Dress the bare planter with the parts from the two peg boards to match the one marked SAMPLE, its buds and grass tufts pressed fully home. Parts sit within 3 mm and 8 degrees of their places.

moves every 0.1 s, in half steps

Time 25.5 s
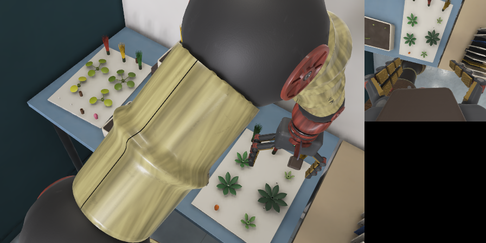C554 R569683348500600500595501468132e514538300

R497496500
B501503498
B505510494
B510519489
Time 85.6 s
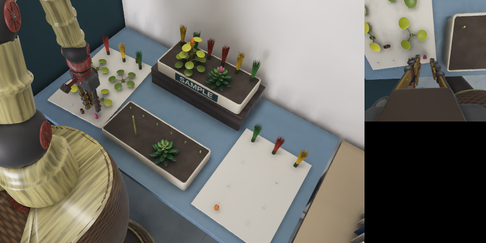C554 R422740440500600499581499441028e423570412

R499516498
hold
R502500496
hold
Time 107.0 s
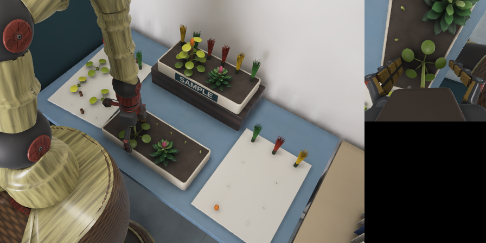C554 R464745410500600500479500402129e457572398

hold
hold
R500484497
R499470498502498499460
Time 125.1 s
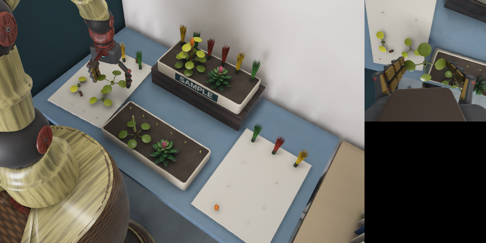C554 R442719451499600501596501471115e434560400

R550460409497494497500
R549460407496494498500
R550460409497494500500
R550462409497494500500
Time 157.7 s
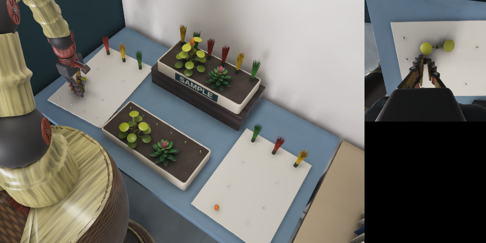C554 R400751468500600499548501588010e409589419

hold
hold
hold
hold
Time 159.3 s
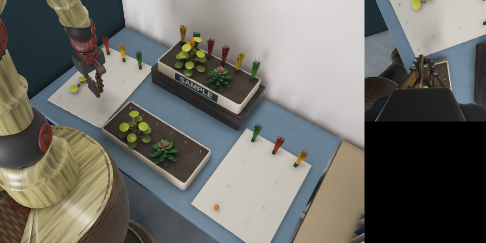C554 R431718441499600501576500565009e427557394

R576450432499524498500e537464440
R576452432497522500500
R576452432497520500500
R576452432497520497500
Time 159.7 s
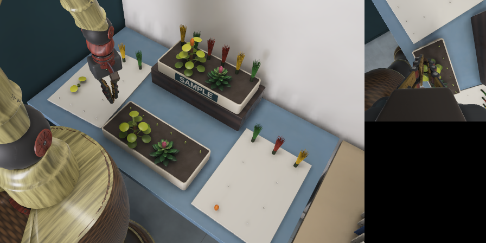C554 R447708427499600501586501551009e435548380

R576452432497520497500
R573456431497522497500
R563466442499526498500
R549478456497528500500
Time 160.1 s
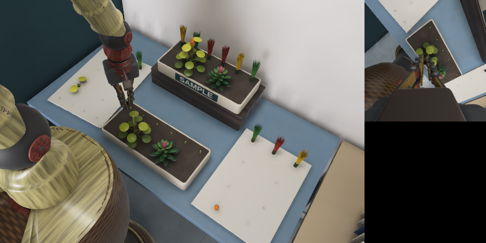C554 R462700414499600501594500535009e439541366

R530492473496520498500
R514504489497510497500
hold
R500500497
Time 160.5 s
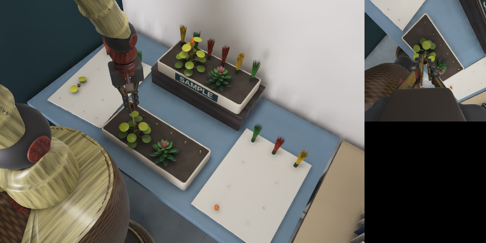C554 R464700412500600500596500528009e440541365

hold
hold
hold
hold
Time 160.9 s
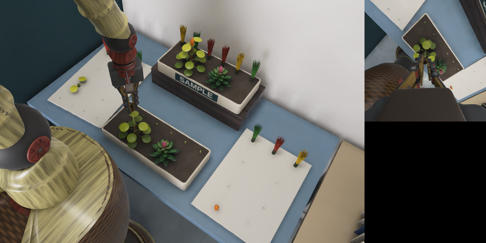C554 R464700412500600500596500528009e440541365

R502498499
hold
hold
hold
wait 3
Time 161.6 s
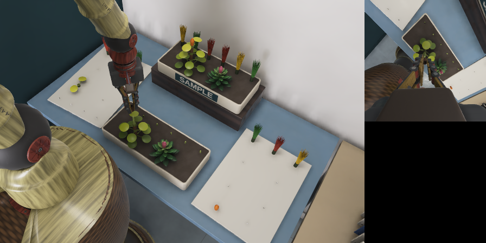C554 R464700412500600500596500528009e441541365

R500508497
R500518497
R499524496
R500526497
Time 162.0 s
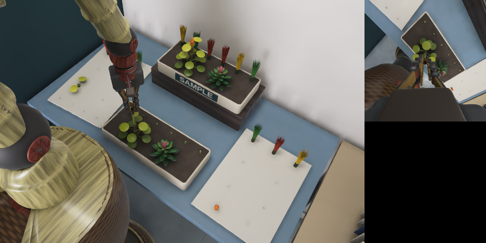C554 R464705412500600500596500528009e442543368

R500522497
R499514496
R500508497
R500508497
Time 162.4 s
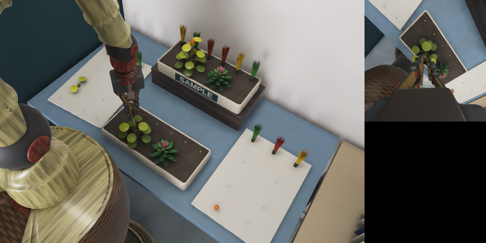C554 R464709412500600500596500528009e443545371

hold
hold
hold
R500506497501500502500
R500518497
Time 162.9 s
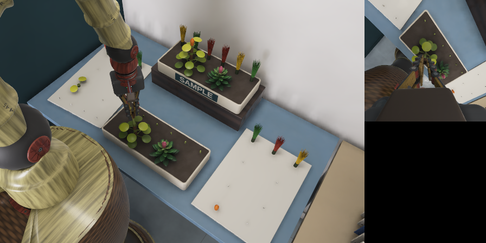C554 R464710412500600500596500528009e444546372

R500532497
R502538499
R502530499
R499518498502500499515
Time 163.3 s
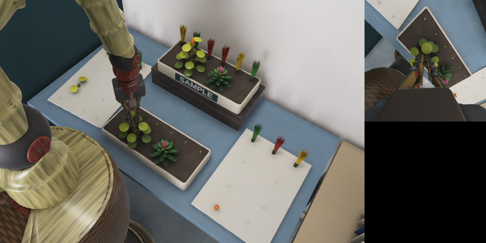C554 R465718412499600500596501528009e447551378

R499506498
hold
R502498499500500500500
hold
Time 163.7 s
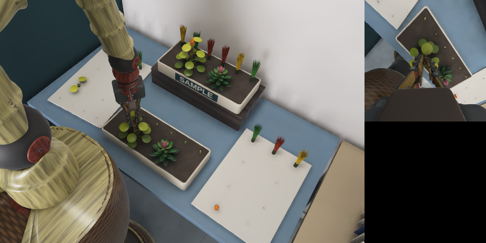C554 R464719412500600500596500528015e447552378

hold
hold
R499496496
hold
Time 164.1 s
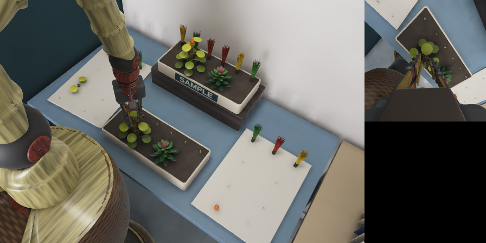C554 R465719412500600500596500528024e447552378

hold
hold
R500486497
R499470498
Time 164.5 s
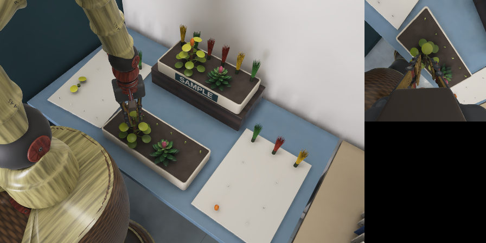C554 R464717412500600500596500528024e447552378

R495448504
R486436511500498500540
R470444529500490500540
R453464548500478500540
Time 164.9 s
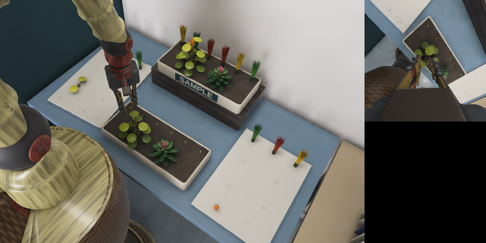C554 R459706416500600500594499533027e441544372

R442492562498472501540
R434512568498472501540
R430528569501474502540
R431534568501476502540
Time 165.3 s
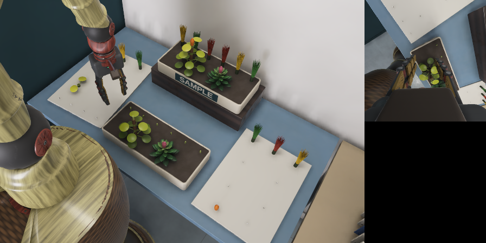C554 R445710431501600499586500552059e435548381

R433540564501478502540
R433542564503478503540
R435544563503476503536
R434544565503474503500
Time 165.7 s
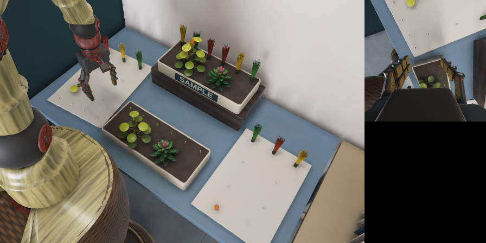C554 R431719446501600499575500566095e429557395

R434544565503474503500
R433544564501476502500
R435544563501480502500
R435544563503482500500
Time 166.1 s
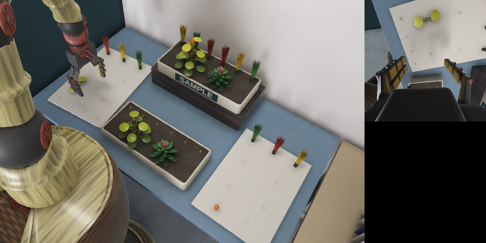C554 R416730460501600499564501577109e421568407

R436544564504484502500
R435546563503484503500
R436546561501480502500
R439546559503478500500
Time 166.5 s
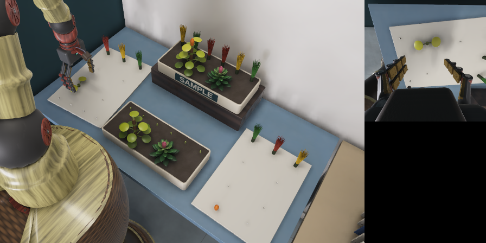C554 R402740474501600499552501585109e412580417

R451542547503476500500
R465534533503476503500
R483522517503484503500
R494512505
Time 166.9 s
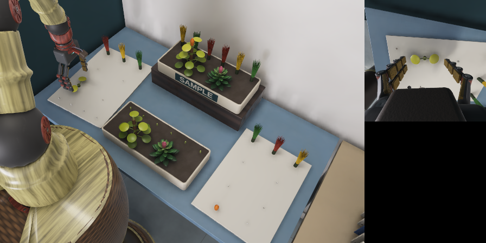C554 R396747481500600499540501592109e407590423

R499506498
R500500497
hold
hold
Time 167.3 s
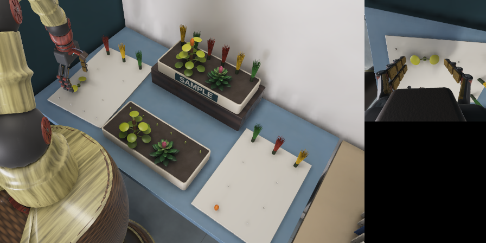C554 R396748481500600500540500592109e407591423

R500504497
R499512496
R499520496500502500500
R499524496
